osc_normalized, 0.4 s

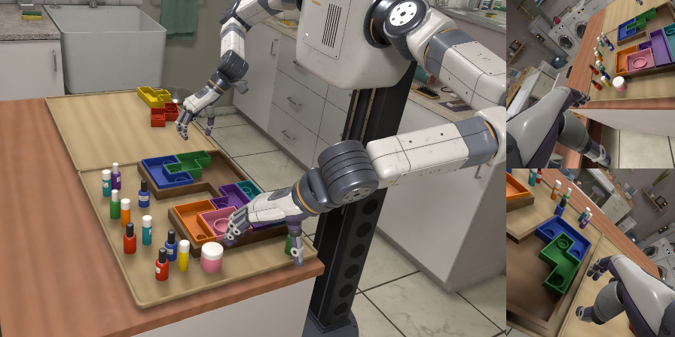R 348 -224 88, 1 -2 -100, 100 5 1, 59, tips 15 10 125, 24 84 125, 7 84 125, -10 41 66, -21 39 60. L 479 419 198, 0 0 -100, -57 82 0, 96, tips 15 12 123, 21 -106 124, 4 -106 125, -13 -107 122, -28 -104 102. Base. Camera 854 953 715, -45 -74 -49, -88 46 12

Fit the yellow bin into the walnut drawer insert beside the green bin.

[0.005, -0.594, 0.000, 0.015, -0.004, 0.002, -0.22, 0.000, 0.000, 0.000, 0.000, 0.000, 0.000, 0.000, 0.000, 0.000, 0.000, 0.000, 0.000, 0.000, 0.000, 0.000, 0.000, 0.000, 0.000, 0.000, 0.000, 0.000, -1.00, 0.000, 0.000, 0.000, 0.000, 0.000, 0.000, 0.000, 0.000, 0.000, 0.000, 0.000, 0.000, 0.000, 0.000, 0.000, 0.000, 0.000, 0.000]
